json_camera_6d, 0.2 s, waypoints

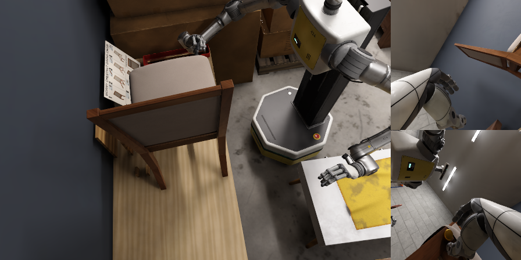R 25 -405 1529, 17 88 -45, 31 -48 -82, 50, tips 13 17 134, 26 84 135, 7 84 136, -11 44 71. L 542 217 1233, -82 55 12, 40 41 82, 59, tips 12 -13 134, 25 -89 135, 6 -89 135, -11 -89 131. Base. Camera 1598, -10 -43 -90
{"right": {"position": [0.025, -0.405, 1.529], "rotation": [0.935, -0.002, 0.355, 0.311, -0.481, -0.820], "gripper": 0.050, "thumb": [0.013, 0.017, 0.134], "index": [0.026, 0.084, 0.135], "middle": [0.007, 0.084, 0.136], "ring": [-0.011, 0.044, 0.071]}, "left": {"position": [0.542, 0.217, 1.233], "rotation": [-0.402, -0.726, 0.558, 0.399, 0.410, 0.820], "gripper": 0.059, "thumb": [0.012, -0.013, 0.134], "index": [0.025, -0.089, 0.135], "middle": [0.006, -0.089, 0.135], "ring": [-0.011, -0.089, 0.131]}, "base": [0.000, 0.000, 0.000]}

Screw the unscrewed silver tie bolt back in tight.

{"right": {"position": [0.025, -0.405, 1.528], "rotation": [0.672, 0.214, 0.709, 0.716, -0.433, -0.548], "gripper": 0.050, "thumb": [0.013, 0.018, 0.134], "index": [0.026, 0.084, 0.135], "middle": [0.007, 0.084, 0.136], "ring": [-0.011, 0.044, 0.071]}, "left": {"position": [0.543, 0.217, 1.233], "rotation": [-0.402, -0.726, 0.558, 0.398, 0.410, 0.820], "gripper": 0.060, "thumb": [0.013, -0.013, 0.134], "index": [0.025, -0.089, 0.135], "middle": [0.006, -0.089, 0.135], "ring": [-0.011, -0.090, 0.131]}, "base": [0.000, 0.000, 0.000]}
